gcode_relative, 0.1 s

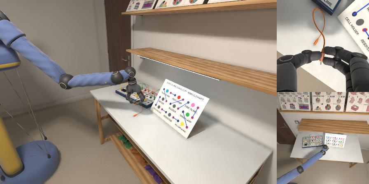R 562 -1013 131, 19 -7 -98, 33 -93 14, 2, tips 0 -14 159, 15 10 160, -15 10 160. Base. Camera -238 -1594 691, 74 52 -42, 58 -81 1

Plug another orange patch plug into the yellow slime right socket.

G91 G1 X-9.6 Y-1.1 Z-15.4 A0.2 B1.6 C1.2 S0.0
